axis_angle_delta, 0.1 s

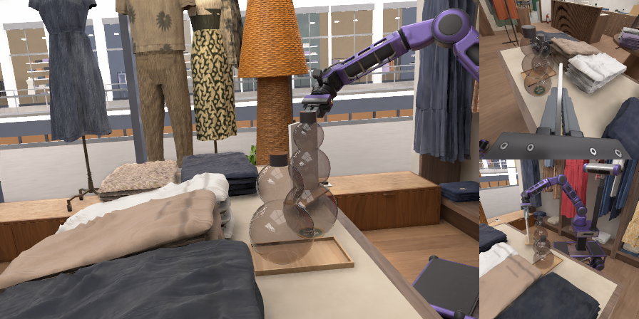R 536 308 235, -9 87 -48, 99 10 -1, 8. Camera -57 1247 401, 65 -73 -22, -75 -65 -6

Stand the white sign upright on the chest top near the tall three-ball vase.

position: 1.0 1.0 -1.2; rotation: -0.01 0.03 -1.00 2.4; gripper: 0.0
